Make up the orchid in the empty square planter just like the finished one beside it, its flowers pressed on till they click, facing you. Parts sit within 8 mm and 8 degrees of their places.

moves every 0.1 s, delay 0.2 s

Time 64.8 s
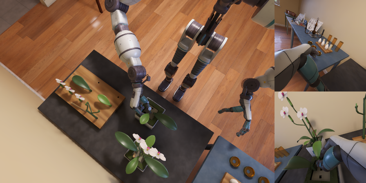C571 R512749299559558444431501428000t522544652i525569654m509556578e468698457 L638754285434562456444500583119t521522647i530362649m506362650e753665352

R500505500
R500504500
hold
hold
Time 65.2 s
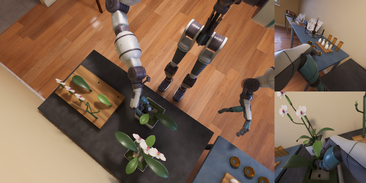C571 R512751299559558444431501428000t523544652i525569654m509556578e469699457 L638754285434562456444500583119t521522647i530362649m506362650e753665352

hold
Rt502510497i502491497
Rt500503499i500497499
Rt500499500i499500500
Ri500501500
Rt500499500i500501500
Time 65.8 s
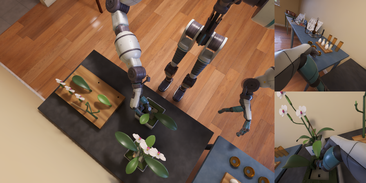C571 R512751299559558444431501428000t523543652i524570654m509556578e469699457 L639754285434562456444500583119t521522647i530362649m506362650e753665352

Ri500501500
Rt500497500i499503500
Rt500493500i499509500m500498503
Rt499492501i498512501m500500505
Rt499496501i498513501m500499510
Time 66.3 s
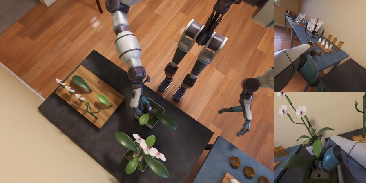C571 R512751299559558444431501428004t522539652i524572653m509555579e469699457 L639754285434562456444500583119t521522647i530362649m506362650e753665352

Ri497513502
Ri498510501m499501505
Rm499500503
Ri498507501m500500503
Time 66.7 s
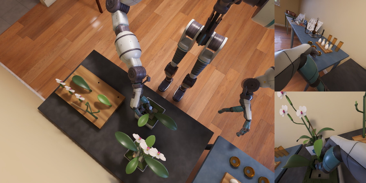C571 R512751299559558444431501428013t522535653i523582654m509555589e469699457 L639754285434562456444500583119t521522647i530362649m506362650e753665352

R498502501
R492496506i498505502m500500502
R485489512
R477484519500504499500i500499500
R472484525500508499500i501494499e499491532
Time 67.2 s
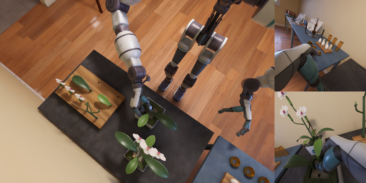C571 R510750301559558444431501428016t521535653i522588656m509554592e467696460 L639755285434562456444500583119t521522647i530362649m506362650e753665352

R469495528499513499500i501494499e510503537
R466504526499517499500
R466511525499518499500i500498500
R467510523498519500500
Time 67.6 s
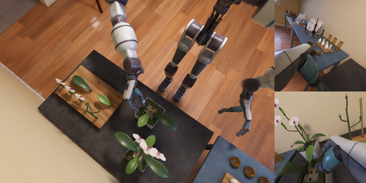C571 R497745311551557436421502439013t521535653i523583655m508554593e470697475 L639754285434562456445500583119t521522647i530362649m506362650e753665352

R469512522499519500500e533523526
R470512522499519500500e532521521
R470510521498519500500e533521517
R472512521498520500500e534522514
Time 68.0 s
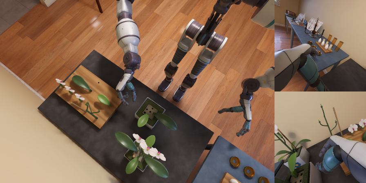C571 R483749321533556424408501462013t521535653i523582655m508554593e483705486 L638754285434562456445500583119t521522647i530362649m506362650e753665352

R472511521499520500500e534522510
R473511520499519500500e534522507
R473511519499519500500e534522503
R473511519499519500500e533522500
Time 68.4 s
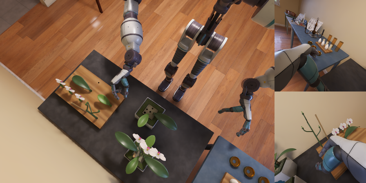C571 R469753330511554416401501488013t521535653i523582655m508554593e496713492 L638754285434562456445500583119t521522647i530362649m506362650e753665352

R473510519499519501500e532521496
R473511519499520501500e529519495
R472510519498520501500e528518491
R472512519499519500500e527518488
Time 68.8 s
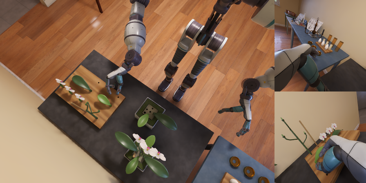C571 R457757338488552415401501515013t521535653i523582655m508554593e508721491 L638754285434562456445500583119t521522647i530362649m506362650e753665352

R471512519499519501500e524517486
R471511519499519501500e521516484
R469512520499519501500e518514482
R468512519499519501500e515513480
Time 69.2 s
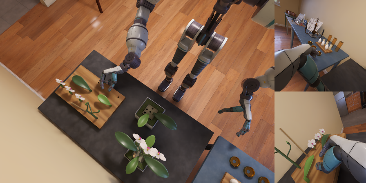C571 R443761347465550421409500541013t521535653i523582655m508554593e518727487 L639754285434562456444500583119t521522647i530362649m506362650e753665352

R470512515500517501500e510511477
R474513509500514500500
R479510499500509500500
R486510492500504500500
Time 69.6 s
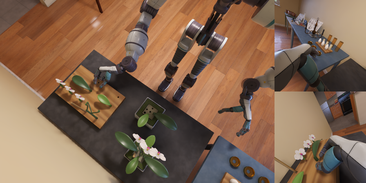C571 R429766355446548431422500562013t521535653i523582655m508554593e522731478 L639754285434562456444500583119t521522647i530362649m506362650e753665352

R493506492
hold
hold
hold
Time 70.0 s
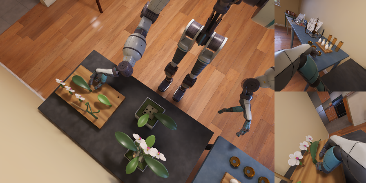C571 R423769352442548434425500566013t521535653i523582655m508554593e522733473 L638754285434562456444500583119t521522647i530362649m506362650e753665352

R496503496
R492506491500500501500
R490507489e492500487
R490506489
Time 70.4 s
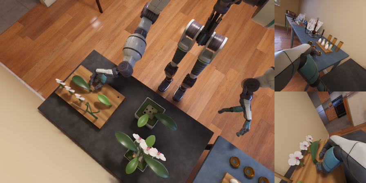C571 R422770351441547434425500566013t521535653i523582655m508554593e521733470 L639754285434562456444500583119t521522647i530362649m506362650e753665352

R491505491
R494504494
R497502497
hold
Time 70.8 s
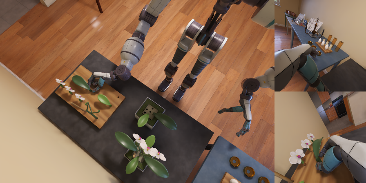C571 R418772347441547434425500566013t521535653i523582655m508554593e519733465 L638754285434562456444500583119t521522647i530362649m506362650e753665352

R500500500
hold
Rt500501500i500497500
Rt500505500i501494500
Ri501494500
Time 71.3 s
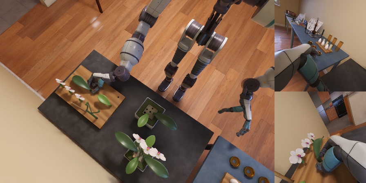C571 R418773347441547434425500566012t521535653i523581655m508554593e518733465 L638754285434562456444500583119t521522647i530362649m506362650e753665352

Rt500505500i501494500
Rt500504500i501494500
Rt500504500i501494500
Rt500499500i501494500
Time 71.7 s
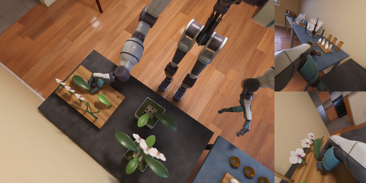C571 R418773347441547434425500566003t522541653i524573655m508555593e518733465 L638754285434562456444500583119t521522647i530362649m506362650e753665352

Rt500503499i500495498
Rt501510497i501490496m500500497
Rt502518494i502486494m500499496
Rt502518494i503486494m500500496
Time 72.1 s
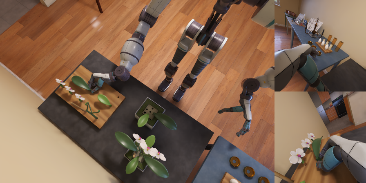C571 R418773347441547434425500566001t522541653i524570655m508555592e518733465 L638754285434562456444500583119t521522647i530362649m506362650e753665352

Ri503485495m500500496
Rm500500496
Rm500500496
Ri502484494m500500496
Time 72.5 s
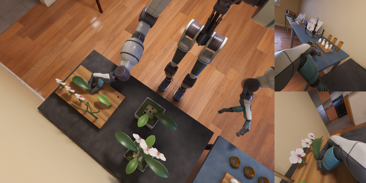C571 R418773347441547434425500566000t522543652i525570655m508554586e519733465 L639754285434562456444500583119t521522647i530362649m506362650e753665352

R500498500
R500491500t502515496m500500496
R500482500
R501472500e495497506
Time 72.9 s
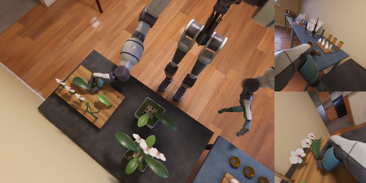C571 R418771347441547434425500566000t522543652i525569655m508554582e518733465 L638754285434562456444500583119t521522647i530362649m506362650e753665352

R505465498i502485494m500501498e494497506
R516463494e501500501
R528464489501501500500e508504496
R536465485e512506491
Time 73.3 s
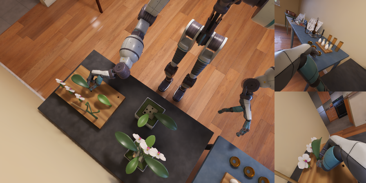C571 R421757346441547434425500566000t522543653i525569655m508555579e517732467 L638754285434562456444500583119t521522647i530362649m506362650e753665352

R539467484e514507488
R540469483500501501500e515508485
R541473483e517508482
R544478481500501500500e519508480
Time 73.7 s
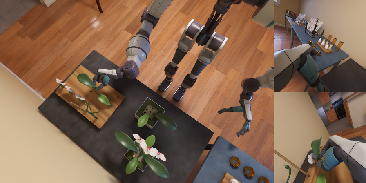C571 R437742339440548436426499567000t522543653i525568655m508555578e523735463 L639754285434562456444500583119t521522647i530362649m506362650e753665352

R546481480500501500500e521508478
R548488480500502501500e524508478
R549493480e525508478
R549496479500501500500e513504480
